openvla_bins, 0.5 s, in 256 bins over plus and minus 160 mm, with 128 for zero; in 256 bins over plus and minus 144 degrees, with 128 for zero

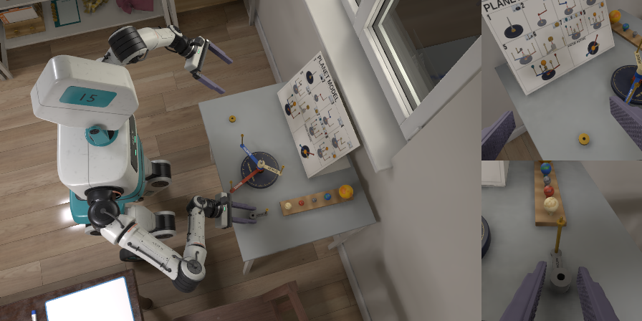R 46 217 1653, 79 20 57, 2 93 -36, 42. L -60 -324 1598, 70 41 59, -20 90 -39, 128. Base. Camera 1646, 3 -35 -93

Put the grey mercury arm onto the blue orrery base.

128 128 128 128 128 128 9 128 128 128 128 128 128 255 128 128 128
